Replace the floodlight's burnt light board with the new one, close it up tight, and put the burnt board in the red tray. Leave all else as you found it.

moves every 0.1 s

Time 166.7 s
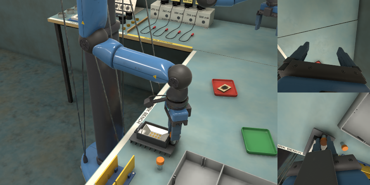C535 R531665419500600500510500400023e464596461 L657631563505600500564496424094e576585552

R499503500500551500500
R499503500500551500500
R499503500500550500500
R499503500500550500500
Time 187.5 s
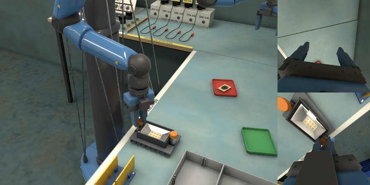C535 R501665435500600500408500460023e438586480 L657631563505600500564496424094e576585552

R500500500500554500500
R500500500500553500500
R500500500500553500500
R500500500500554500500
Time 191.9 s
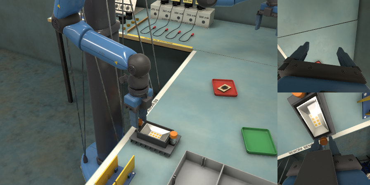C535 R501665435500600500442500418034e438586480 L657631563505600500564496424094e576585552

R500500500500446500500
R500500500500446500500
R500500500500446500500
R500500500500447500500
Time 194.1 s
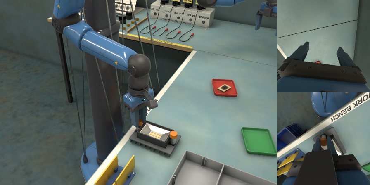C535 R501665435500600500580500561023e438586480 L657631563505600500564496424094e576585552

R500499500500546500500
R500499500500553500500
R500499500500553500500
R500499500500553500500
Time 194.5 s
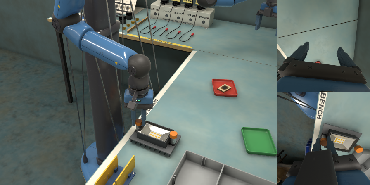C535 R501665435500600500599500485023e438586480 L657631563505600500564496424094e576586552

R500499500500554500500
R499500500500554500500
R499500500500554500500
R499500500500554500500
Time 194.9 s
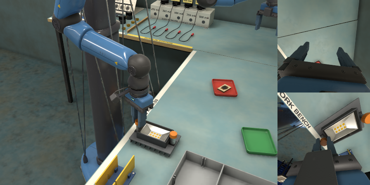C535 R501665435500600500555500417023e438586480 L657631563505600500565496424094e576585552

R499499500500554500500
R499500500500553500500
R500500500500553500500
R500500500500554500500
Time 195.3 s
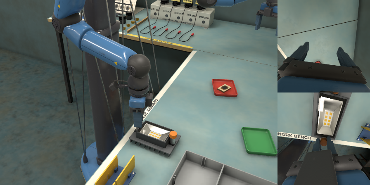C535 R501665435500600500477500403023e438586481 L657631563505600500564496424094e576585552

R500500500500554500500
R500500500500554500500
R500500501500554500500
R500500501500553500500
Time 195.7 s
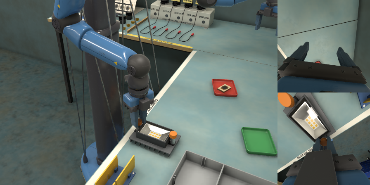C535 R501665435500600500413500451023e438586480 L657631563505600500564496424094e576585552

R500500500500554500500
R500500500500554500500
R500500500500554500500
R500500500500553500500
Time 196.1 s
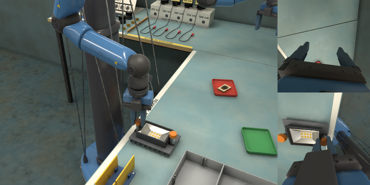C535 R501665435500600500405500531023e438586480 L657631563505600500564496424094e576585552

R500500500500553500500
R501500500500554500500
R501500500500554500500
R500500500500554500500
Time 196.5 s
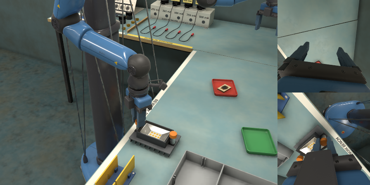C535 R501665435500600500458500591023e438586480 L657631563505600500564496424094e576585552

R500500499500554500500
R500500499500553500500
R501500499500550500511
R501500500500533500500
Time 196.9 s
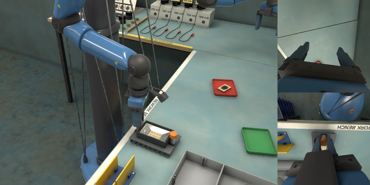C535 R501665435500600500532500595023e438586480 L657631563505600500564496424094e576585552

R500500500500513500500
R500500500500503500500
hold
hold
hold
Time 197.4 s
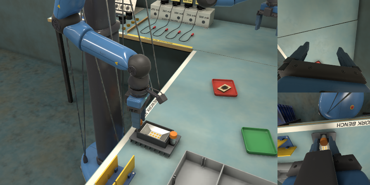C535 R501665435500600500537500593034e438586480 L657631563505600500564496424094e576585552

hold
hold
hold
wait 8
R500499500500497500500
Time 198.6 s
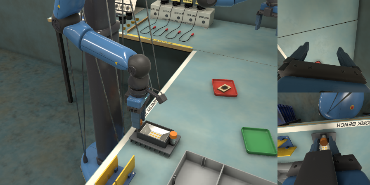C535 R501665435500600500537500593034e438586480 L657631563505600500564496424094e576585552

R500499500500478500500
R500500500500457500500
R499500500500448500500
R499500500501446500500
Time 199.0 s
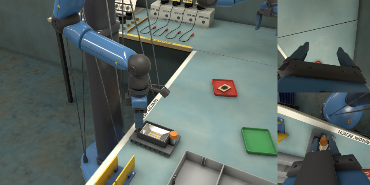C535 R501665435500600500484500599034e438586480 L657631563505600500564496424094e576585552

R500499500501446500500
R500499500500446500500
R500500500500447500500
R500500500500447500500
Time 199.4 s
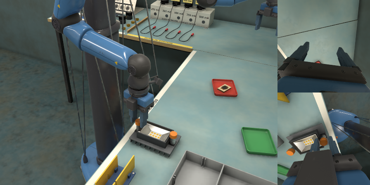C535 R501665435500600500417500555034e438586480 L657631563505600500564496424094e576585552

R500500500500446500500
R500500500500446500500
R500500500500446500500
R500500500500447500500
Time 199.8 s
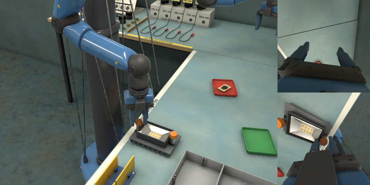C535 R501665435500600500403500476034e438586480 L657631563505600500564496424094e576585552

R500500500500447500500
R500500500500446500500
R500499500500446500500
R500499500500447500500
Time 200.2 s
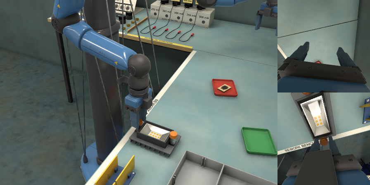C535 R501665435500600500452500412034e438586480 L657631563505600500564496424094e576585552

R500500500500447500500
R499500500500446500500
R500500499500446500500
R500500500500446500500
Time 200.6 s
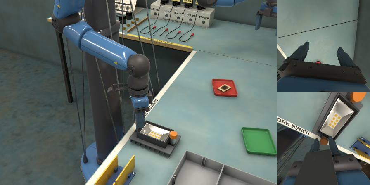C535 R501665435500600500521500402034e438586481 L657631563505600500564496424094e576585552

R500500500500447500500
R500500500500447500500
R500500500500446500500
R500499500500446500500
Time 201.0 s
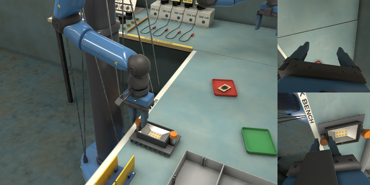C535 R501665435500600500591500459034e438586480 L657631563505600500564496424094e576585552

R500499500500447500500
R500500500500447500500
R499500500500446500500
R499500500500449500466
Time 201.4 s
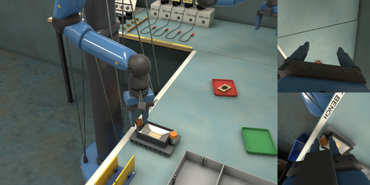C535 R501665435500600500592500539034e438586480 L657631563505600500564496424094e576585552

R500500500500468500500
R500500500500487500500
hold
hold
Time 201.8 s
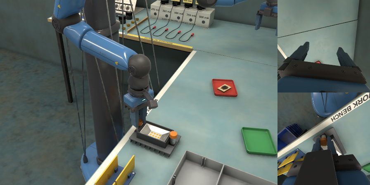C535 R501665435500600500576500565023e438586480 L657631563505600500564496424094e576585552

hold
hold
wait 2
R500500500500523500500
R500500500500546500500
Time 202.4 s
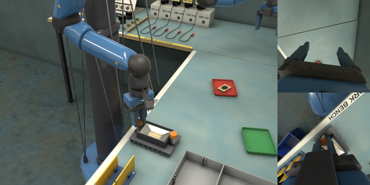C535 R501665435500600500590500544023e438586480 L657631563505600500564496424094e576585552

R500500500500553500500
R500500500500553500500
R500500500500554500500
R500500500500554500500
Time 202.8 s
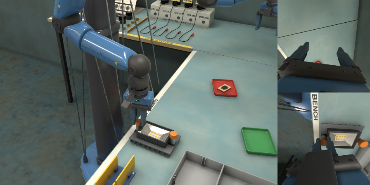C535 R501665435500600500597500474023e439586480 L657631563505600500564496424094e576585552

R499500500499554500500
R499500500499554500500
R499500500500553500500
R500500499500553500500
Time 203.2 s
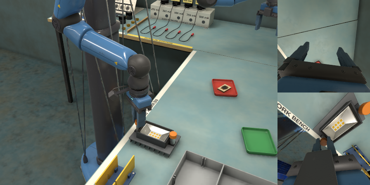C535 R501665435500600500538500407023e438586480 L657631563505600500565496424094e576585552

R500500500500554500500
R500500500500554500500
R499500500500554500500
R499500500500553500500
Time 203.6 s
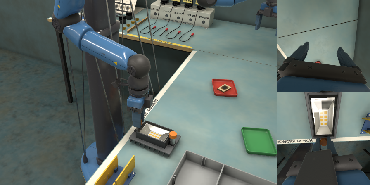C535 R501665435500600500457500410023e438586480 L657631563505600500564496424094e576585552

R500500500500553500500
R500500500500554500500
R500500500500554500500
R500500500500553500500
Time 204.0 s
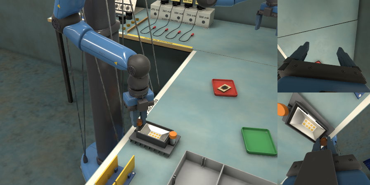C535 R501665435500600500405500470023e438586480 L657631563505600500564496424094e576585552

R500500500500553500500
R500500500500554500500
R500500500500554500500
R500500500500554500500
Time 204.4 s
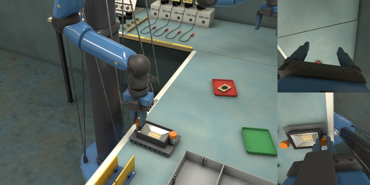C535 R501665435500600500413500549023e438586481 L657631563505600500564496424094e576585552

R500500500500554500500
R501500500500554500500
R501500500500554500500
R501500500500553500500
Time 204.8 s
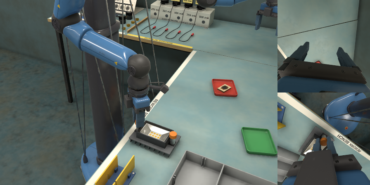C535 R501665435500600500478500597023e438586480 L657631563505600500564496424094e576585552

R500500500500553500500
R500500500500550500511
R500500500500533500500
R500500499500514500500
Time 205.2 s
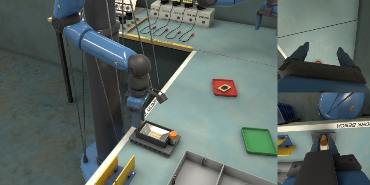C535 R501665435500600500536500593034e438586480 L657631563505600500565496424094e576585552

hold
R500500500
hold
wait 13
R500500500500478500500
